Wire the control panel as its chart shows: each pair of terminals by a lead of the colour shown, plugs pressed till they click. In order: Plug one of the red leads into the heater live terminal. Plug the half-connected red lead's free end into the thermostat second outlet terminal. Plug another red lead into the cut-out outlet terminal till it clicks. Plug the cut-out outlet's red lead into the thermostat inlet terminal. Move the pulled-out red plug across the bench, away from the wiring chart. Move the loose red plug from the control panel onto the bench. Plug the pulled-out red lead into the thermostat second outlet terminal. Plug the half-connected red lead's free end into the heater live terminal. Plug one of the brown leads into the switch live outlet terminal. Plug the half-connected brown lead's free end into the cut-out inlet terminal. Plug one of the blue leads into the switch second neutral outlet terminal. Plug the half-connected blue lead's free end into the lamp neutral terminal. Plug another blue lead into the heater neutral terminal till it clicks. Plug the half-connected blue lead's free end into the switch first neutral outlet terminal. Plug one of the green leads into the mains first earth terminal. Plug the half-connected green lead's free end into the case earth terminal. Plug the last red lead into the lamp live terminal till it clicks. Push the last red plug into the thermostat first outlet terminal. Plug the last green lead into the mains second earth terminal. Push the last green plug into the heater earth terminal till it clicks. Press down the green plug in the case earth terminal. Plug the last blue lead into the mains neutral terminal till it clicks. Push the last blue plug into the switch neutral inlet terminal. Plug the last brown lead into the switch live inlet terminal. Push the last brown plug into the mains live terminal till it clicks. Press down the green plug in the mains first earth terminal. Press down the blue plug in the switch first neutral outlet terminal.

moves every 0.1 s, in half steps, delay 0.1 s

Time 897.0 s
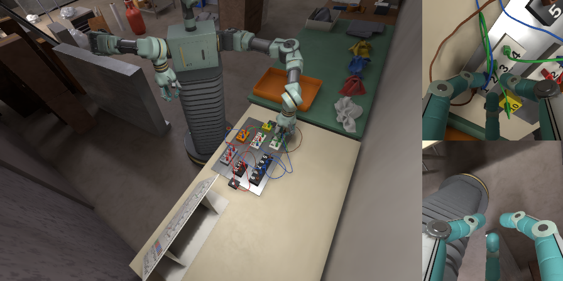C553 R437651432500600500400500492023t500481646i517509647m483510647e372592459 L575708410503600502416504445023t500519647i517490647m483490647e583633478

L498544503
L498544503
L498540503
L498530503
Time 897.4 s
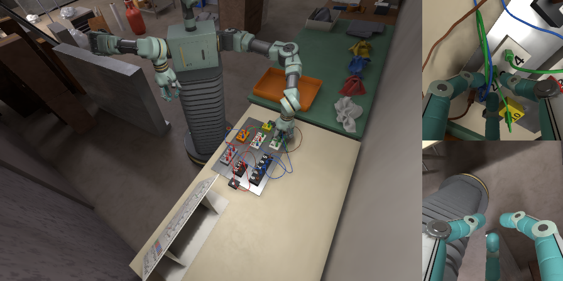C553 R437651432500600500400500492023t500481646i517509647m483510647e372592459 L575715410503600502416504445023t500519647i517490647m483490647e582637477

L498518503
hold
hold
hold
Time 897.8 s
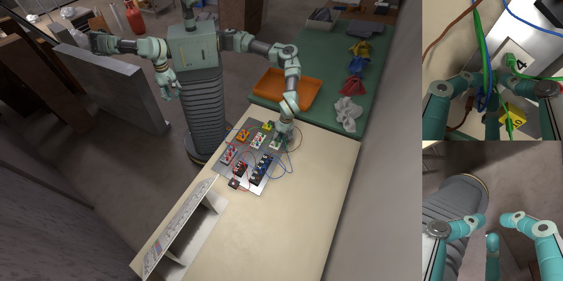C553 R437651432500600500400500492023t500481646i517509647m483510647e372592459 L575718410503600502416504445023t500519647i517490647m483490647e582639477

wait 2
L498500503t500494500i495503500m505503500
hold
L498500503t500494500i495503500m505503500
L498498503t500498499i498501499m502501499
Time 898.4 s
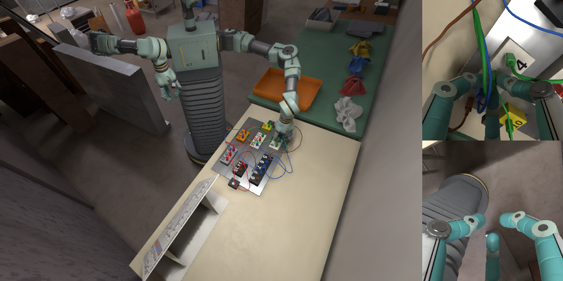C553 R437651432500600500400500492023t500481646i517509647m483510647e372592459 L575718411503600502416504445012t500513647i513493647m488493647e582639477

Lt500493496i491505495m509505495
Lt500498500i498502500m502502500
L496498502t500495498i493504497m506504497
Lt500490495i487508492m513508492
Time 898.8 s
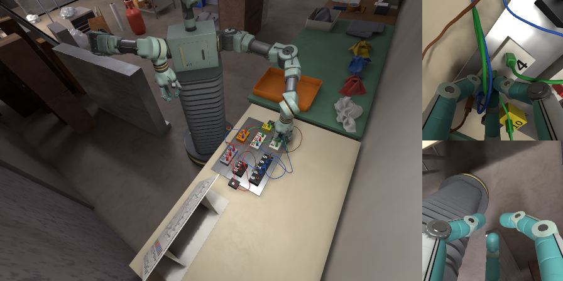C553 R437651432500600500400500492023t500481646i517509647m483510647e372592459 L575718411503600502416504445004t500510646i509495646m491495646e582639477

L494498501t500485492i481511487m519511487
L496498502t500488494i485508490m515509490
L496498502t500490495i487507492m513507492
Lt500492496i489506493m511506493
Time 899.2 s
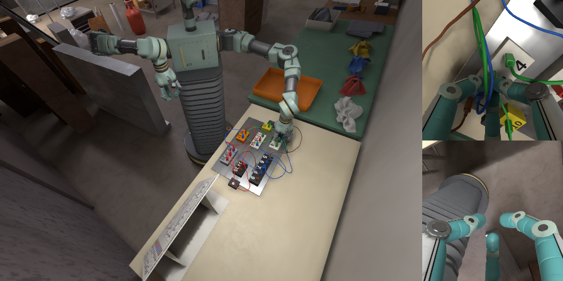C553 R437651432500600500400500492023t500481646i517509647m483510647e372592459 L575719410503600502416504445001t500508645i507496645m492496645e582639477

Lt500494497i491505495m510506495
Li492505495m508505495
Lt500495498i493504496m507504496
Lt500496498i494503497m506504497
Lt500497498i495503497m505503497
Lt500497499i495502498m505503498
L499500502i496502498m504502498
L499504502
L499510502t500497499
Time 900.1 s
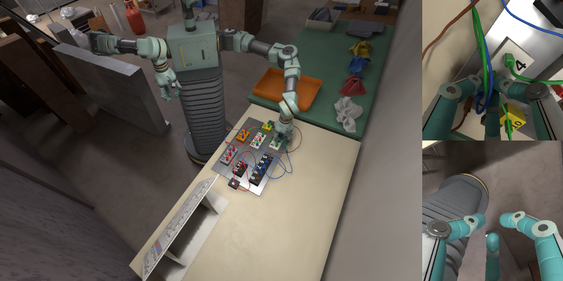C553 R437651433500600500400500492023t500481646i517509647m483510647e372592459 L575718410503600502416504445002t500509646i508495645m492495645e582639477

L498516503t500498499i497502499m503502499
L499522504t500499499i498501499m502501499
L499526504i499501500
L499528504m501501500
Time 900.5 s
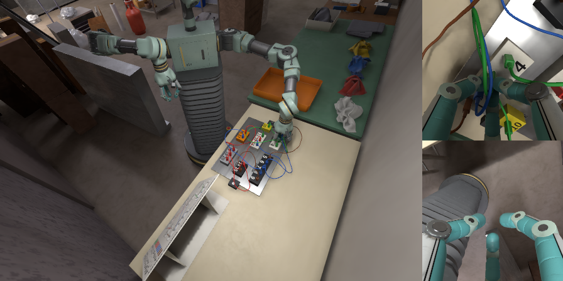C553 R437651433500600500400500492023t500481646i517509647m483510647e372592459 L575719410503600502416503445002t500508645i508495645m492495645e582640477

Lt500497499i496503498m505503498
L499522504t500494497i492505496m509505496
L500512503t500491496i489507494m512507494
L500504503i488507494
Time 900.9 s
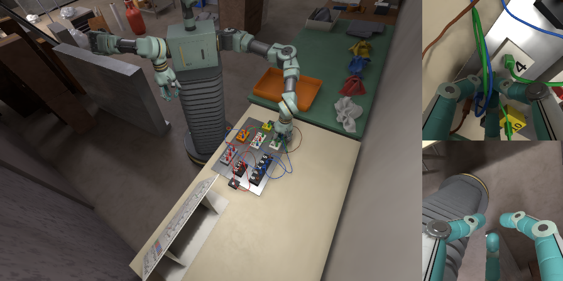C553 R437651433500600500400500492023t500481646i517509647m483510647e372593459 L575719410503600501417503445002t500508645i508495644m492495644e582640476

L500498503t500491495i487508493m513508493
L499496504i488507493m512508493
Lt500492496i489506494m511507494
Lt500494497i491505495m509506495
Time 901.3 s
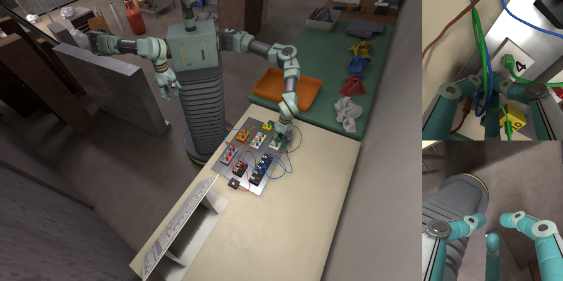C553 R437651432500600500400500492023t500481646i517509647m483510647e372593459 L575719410503600502416504445001t500508645i507496645m492495645e582640477

Li492505496m508505496
Lt500495497i493504496
Lt500495498i494504497m507504497
Lt500496498i494503497m506503497
Lt500499499i498501499m502501499
Lt500506500i504497500m496497500
Lt500510501i509495501m491495501
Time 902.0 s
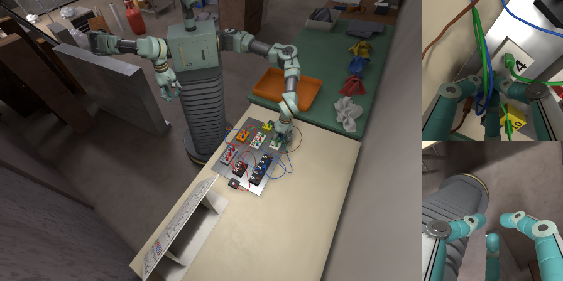C553 R437651432500600500400500492023t500481646i517509647m483510647e372592459 L575719411503600502416504445004t500510645i509495645m492495645e582639477

Lt500511502i509494502m490495502
Lt500506501m493496502
Li503498501m497498501
hold
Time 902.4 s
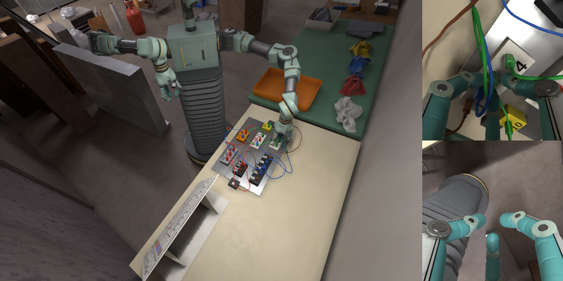C553 R437651432500600500400500492023t500481646i517509647m483510647e372592459 L575719411503600502416504445023t500520647i517490647m483490647e582640477

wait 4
L499494502
L499482502
L499466502
L496442502
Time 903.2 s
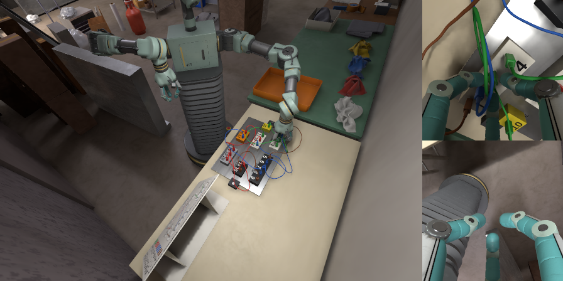C553 R437651432500600500400500492023t500481646i517509647m483510647e372592459 L575719410503600502416504445024t500520647i517490647m483490647e582639477

L498424503500502500500
L495420504500512500500
L495430504500524500500
L494450505500536500500
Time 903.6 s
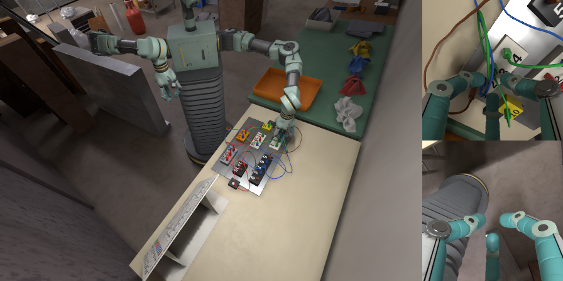C553 R437651432500600500400500492023t500481646i517509647m483510647e372592459 L575709410503600502416503446024t500520647i517490647m483490647e583634478

L495466504500544500500
L495476504500550500500
L494480505502552501500
L493480507500552500500
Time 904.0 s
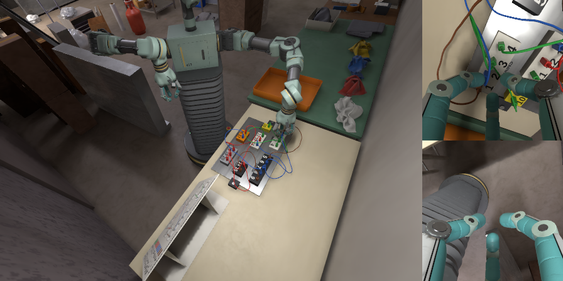C553 R437651432500600500400500492023t500481646i517509647m483510647e372592459 L574703411503600501406503466024t500520647i517490647m483490647e583630479

L493482507500552500500
L490484507500552500500
L487488508500552500500
L483490510500552500500
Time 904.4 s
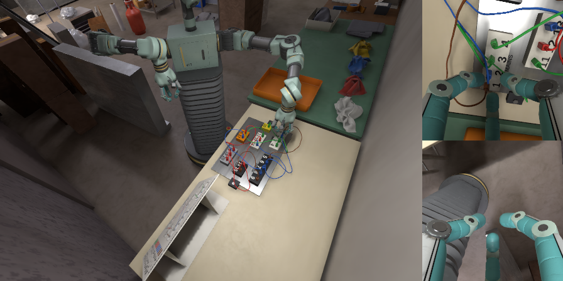C553 R437651432500600500400500492023t500481646i517509647m483510647e372592459 L574701411503600500400503494024t500520647i517490647m483490647e584628480

L483494510500552500500
L485496511500552500500
L485496511500550500500
L489496509500536500500
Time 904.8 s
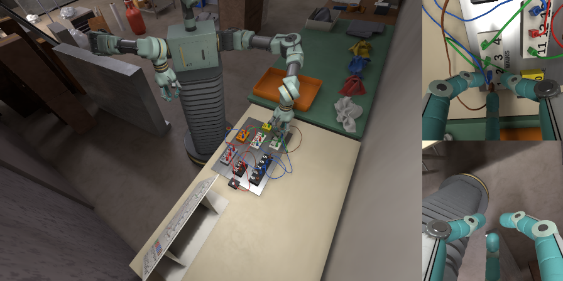C553 R437651432500600500400500492023t500481646i517509647m483510647e372592459 L571700412503600499403503522024t500520647i517490647m483490647e584627481

L491496506
hold
hold
hold
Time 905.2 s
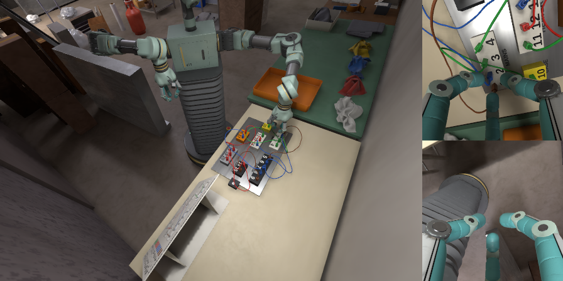C553 R437651432500600500400500492023t500481646i517509647m483510647e372592459 L570700413503600499407503537024t500520647i517490647m483490647e585627482

hold
B505497500
B514491500
L496498499 B526484500
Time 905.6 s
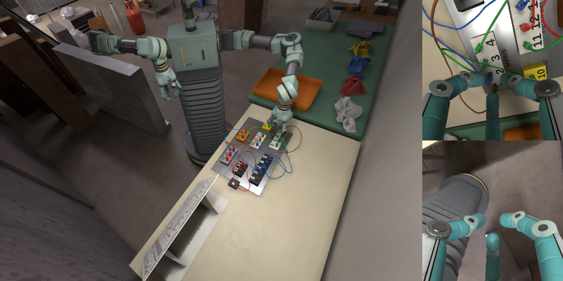C553 R437650432500600500400500492023t500481646i517509647m483510647e371592458 L570699413503600498407503537024t500520647i517490647m483490647e585627481

B535478499
B542474499
B547471499
B549470499
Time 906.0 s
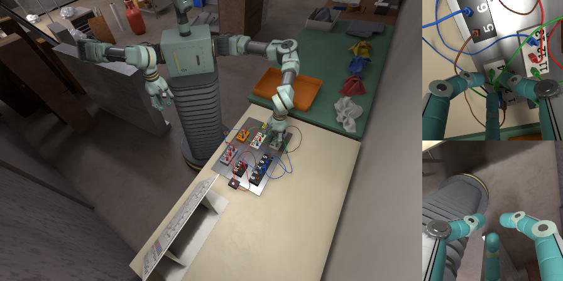C553 R428651415500600500400500493023t500481646i517509647m483510647e364593445 L561700396503600499407503537024t500520647i517490647m483490647e577627466

B548470499
B545472500
B539476500
B531481499
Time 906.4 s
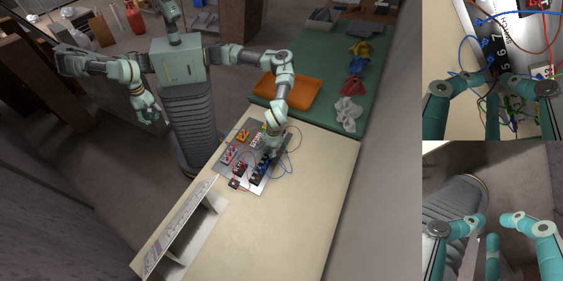C553 R418651395500600500400500493023t500481646i517509647m483510647e353592425 L550700376503600499407503537024t500520647i517490647m483490647e567627447

B521487499
L501496508500500500500 B511493500
hold
hold
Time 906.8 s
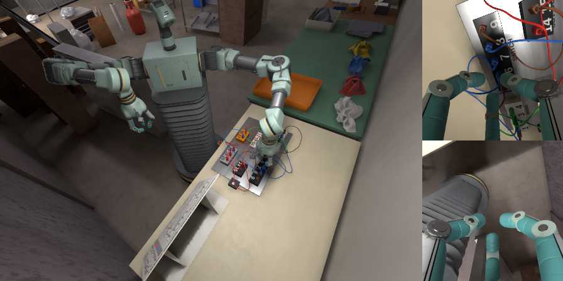C553 R413651388500600500400500493023t500481646i517509647m483510647e348592415 L546700368503600499407503538024t500520647i517490647m483490647e562627437

hold
hold
L496500495
hold
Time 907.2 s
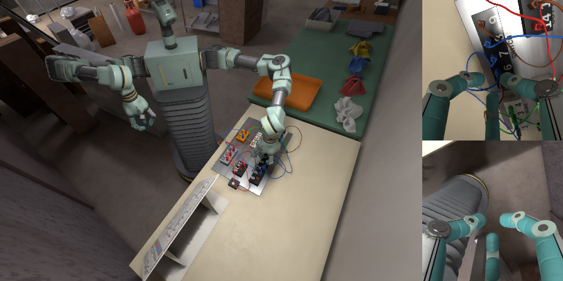C553 R414651388500600500400500493023t500481646i517509647m483510647e348592415 L547700368503600499407503538024t500520647i517490647m483490647e561627436

hold
hold
hold
hold
